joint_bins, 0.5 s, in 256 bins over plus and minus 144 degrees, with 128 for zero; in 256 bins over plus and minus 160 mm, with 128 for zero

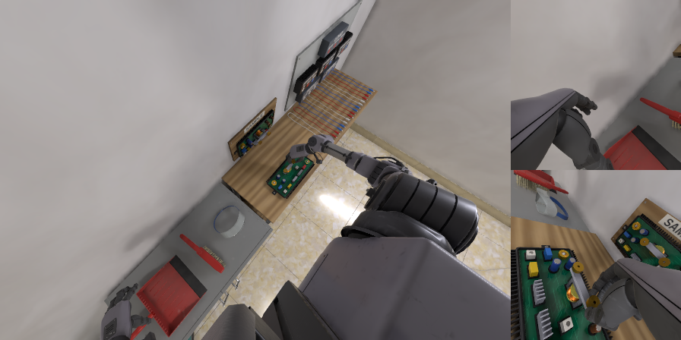R joints -17 43 77 85 -44 -70, 299 -493 902, -2 0 -100, 79 61 -2, 16, tips 16 31 124, 22 63 125, 5 62 125, -12 41 57, -27 38 53. L joints -36 46 131 16 -51 25, 344 373 1114, 6 7 -100, -98 17 -4, 96, tips 15 12 123, 26 -105 124, 5 -106 125, -16 -106 122, -40 -102 103. Torso joints 718. Base. Camera 197 -42 1805, 24 -27 -93, -75 -66 0

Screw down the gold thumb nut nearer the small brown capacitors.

122 119 134 79 143 194 5 128 128 128 128 128 128 128 128 128 128 128 127 128 129 126 128 128 128 128 128 128 255 128 128 128 128 128 128 128 128 128 128 128 128 128 128 128 128 128 128 128
